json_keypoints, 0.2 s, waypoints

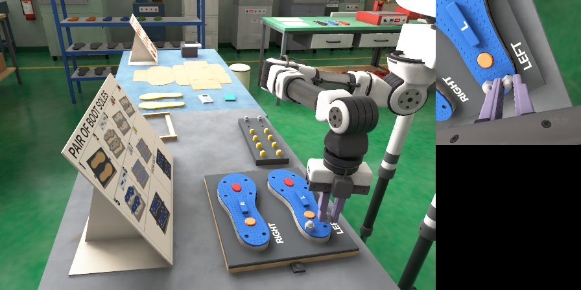R 523 376 66, 1 0 -100, -100 5 -1, 16. Base. Camera 743 902 510, 2 -88 -48, -100 -3 2
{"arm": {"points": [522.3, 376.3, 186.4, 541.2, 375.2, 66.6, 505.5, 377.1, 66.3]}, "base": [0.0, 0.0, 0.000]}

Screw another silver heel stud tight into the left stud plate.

{"arm": {"points": [522.3, 376.3, 170.4, 533.3, 375.6, 50.5, 513.3, 376.7, 50.3]}, "base": [0.6, -0.2, 0.000]}
